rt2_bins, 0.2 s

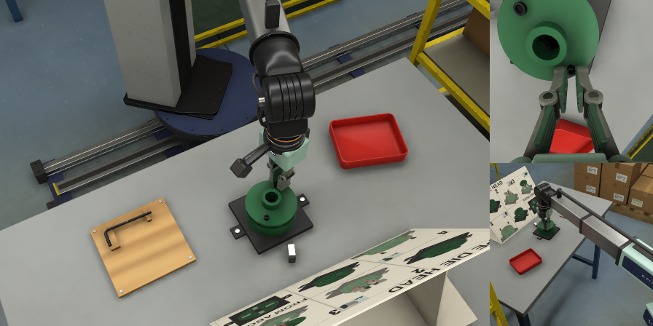R 395 -771 75, 0 0 -100, -82 58 0, 9. Base. Camera 461 -1327 944, -13 55 -83, 97 24 1

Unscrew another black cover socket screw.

0 126 128 128 128 128 218 255 128 128 128
